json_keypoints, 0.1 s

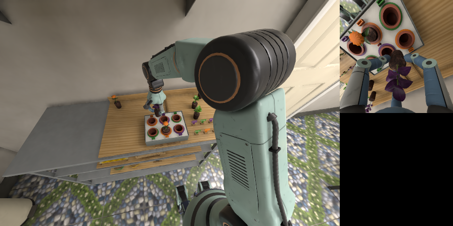R 467 200 161, -2 2 -100, 91 41 -1, 34, tips 0 -23 147, 23 14 147, -21 12 146. Base. Camera 48 198 668, 60 -10 -79, -16 -99 0
{"arm": {"points": [468.6, 197.2, 281.3, 442.0, 188.5, 161.5, 491.2, 210.6, 161.1], "thumb": [0.0, -23.2, 146.6], "index": [23.3, 14.2, 146.6], "middle": [-21.2, 12.1, 146.0]}, "base": [0.0, 0.0, 0.000]}

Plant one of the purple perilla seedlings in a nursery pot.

{"arm": {"points": [460.2, 175.6, 278.3, 441.1, 167.6, 158.5, 474.8, 187.6, 158.2], "thumb": [0.0, -11.3, 141.7], "index": [9.4, 4.2, 139.8], "middle": [-8.6, 5.2, 140.3]}, "base": [0.0, 0.1, 0.000]}
